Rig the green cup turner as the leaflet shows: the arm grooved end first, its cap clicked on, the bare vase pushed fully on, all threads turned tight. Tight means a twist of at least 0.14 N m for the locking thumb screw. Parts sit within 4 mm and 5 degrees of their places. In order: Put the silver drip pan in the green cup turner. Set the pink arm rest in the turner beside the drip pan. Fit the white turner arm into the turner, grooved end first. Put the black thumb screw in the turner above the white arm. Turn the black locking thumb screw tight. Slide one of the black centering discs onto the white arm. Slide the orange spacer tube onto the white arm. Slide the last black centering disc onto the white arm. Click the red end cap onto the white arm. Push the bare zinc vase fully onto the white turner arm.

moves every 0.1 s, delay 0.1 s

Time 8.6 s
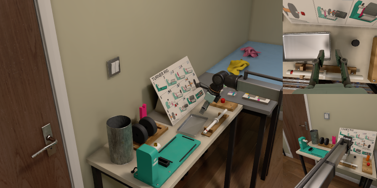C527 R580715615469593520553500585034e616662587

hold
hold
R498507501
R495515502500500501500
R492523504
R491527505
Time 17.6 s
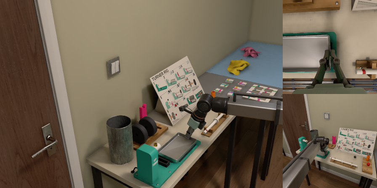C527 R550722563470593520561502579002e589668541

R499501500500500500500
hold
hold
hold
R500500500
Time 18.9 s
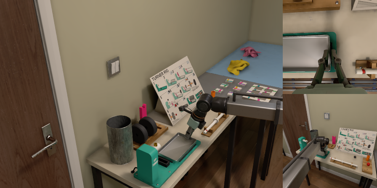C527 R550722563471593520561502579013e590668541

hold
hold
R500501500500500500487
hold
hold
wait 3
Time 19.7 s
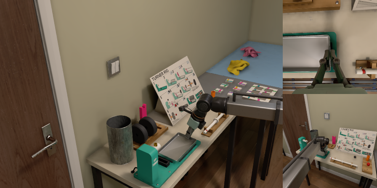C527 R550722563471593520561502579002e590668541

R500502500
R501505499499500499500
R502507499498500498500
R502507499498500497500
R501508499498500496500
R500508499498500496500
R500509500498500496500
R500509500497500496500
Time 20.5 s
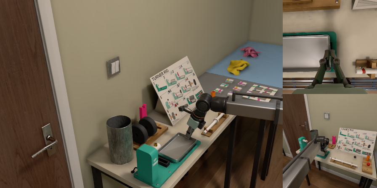C527 R550722563472594519561502579002e588668542

hold
hold
hold
R499501500500500500500
hold
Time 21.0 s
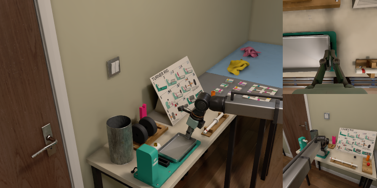C527 R550722563474595517561502579002e587667543

hold
hold
R500500500
hold
hold
hold
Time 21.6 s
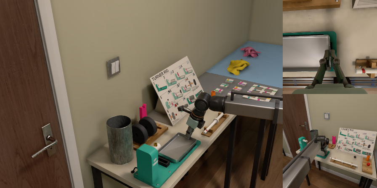C527 R550722563474595517561502579002e588667543

hold
R500500500500500500510
R500500500500500500507
hold
hold
hold
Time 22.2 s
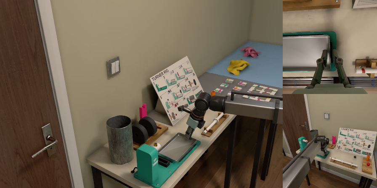C527 R550722563474595518561502579013e588667543

hold
hold
hold
R500501500500500500487
hold
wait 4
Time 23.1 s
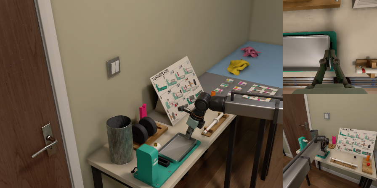C527 R550722563474595518561502579002e588667543

hold
hold
R500502500
R501507499499500498500
R502509498
hold
R502508498
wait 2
R502509498499500499500
R502509498499500498500
hold
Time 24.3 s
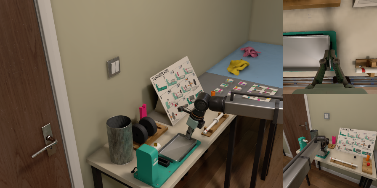C527 R551722563475595517561502579002e587667543

R501509499498500498500
R501509499498500498500
R501509499498500498500
R501509499498500498500
R501510499
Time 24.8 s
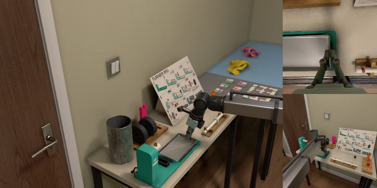C527 R551722563477596516561501579002e586667543

R501510499498500498500
hold
hold
hold
R499501500500500500500
hold
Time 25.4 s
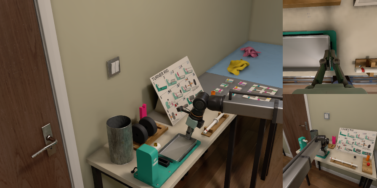C527 R550722563478596516561501579002e585667544

hold
hold
R500500500
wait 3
R500500500500500500510
R500500500500500500507
hold
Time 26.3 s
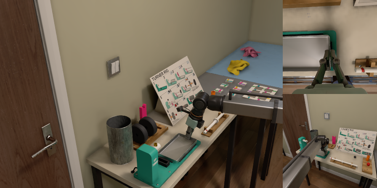C527 R550722563478596516561501579008e586666543

hold
hold
hold
R503493498499500499540
R503483497499500500540
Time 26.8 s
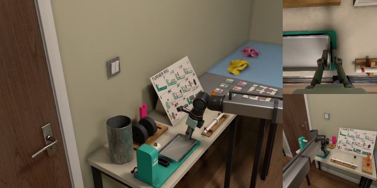C527 R551722563478596516561501579013e586666544

R494470505500499501540
R481461515501498503540
R464461528502497504537
R452465536503496505500
R446469541504495505500
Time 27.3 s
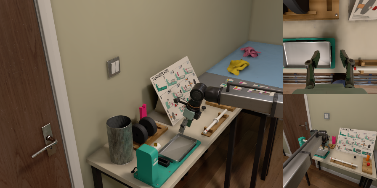C527 R543708569474595516559502581067e580655549

R443472543504495506500
R443471544504495506500
R443471544504496506500
R443472544504496506500
R443473543505496506500
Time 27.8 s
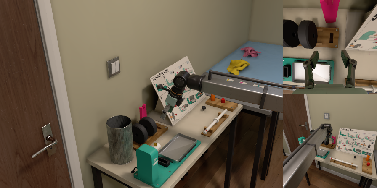C527 R520697587466592519553502584067e561646564

R445478541505496505500
R450485537504496505500
R461497528
R474507519
R486510509501500501500
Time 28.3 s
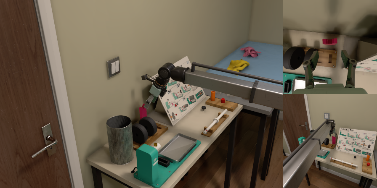C527 R501692600460589521549501587067e546643576

R494507504
hold
hold
hold
R493509504501499501500
R487518507
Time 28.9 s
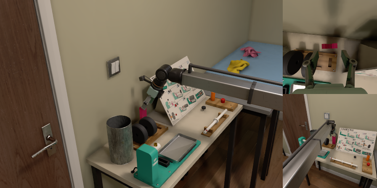C527 R499694601460589522550501587067e544645577

R484524509501498501500
R486523507501499500500
R492515504
R496508502
hold
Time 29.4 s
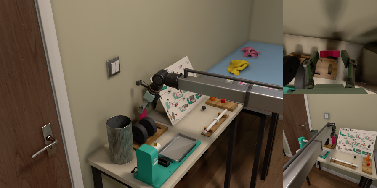C527 R495701604459588523548500588067e540652579

hold
hold
R500500500500500500472
R500499500
hold
hold
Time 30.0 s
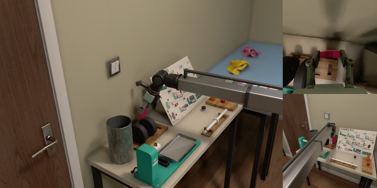C527 R495702604459588523548500588049e540653579

hold
R500497500
R501487500
R501473499500499500500
R503456495500495500500
R505442489500491500500
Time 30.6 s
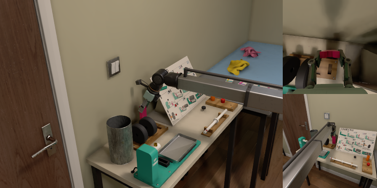C527 R495697604459588523548500588049e540647579

R509436480500484499500
R511434472501479499500
R514441464501474498500
R514449458501472498500
R515460452501471498500
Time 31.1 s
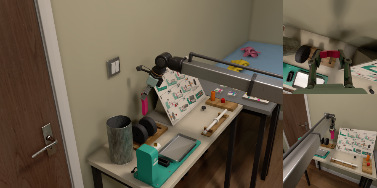C527 R499673594456589513525498597049e546624575

R515472447501471498500
R515484442500470499500
R514494438500470499500
R514504435499470499500
R514511433499471499500
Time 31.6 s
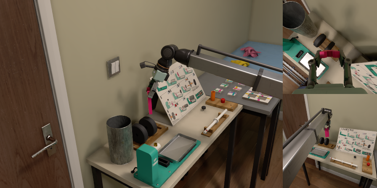C527 R504664572456590495484497599049e552618563

R514518432499471499500
R514524431498471500500
R514528431498472500500
R513531431498472501500
R512532432498473501500
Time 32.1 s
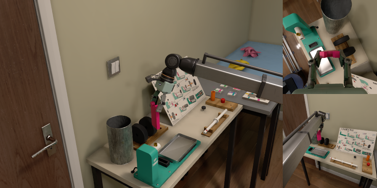C527 R510672545462590477447499585049e555627547

R512533434498474501500
R511537442498478501500
R509539453498482501500
R506536470499488501500
R503530485
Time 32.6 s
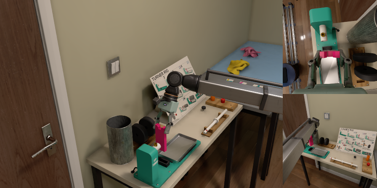C527 R514687521470588464423500564049e555640533

R501519495
hold
hold
hold
hold
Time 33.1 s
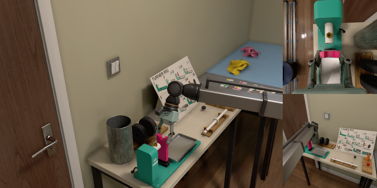C527 R515693519471588463421499561049e555645532

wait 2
R500501500499500500500
R500503499
R500505499
R500506499
R500506500
R500506500
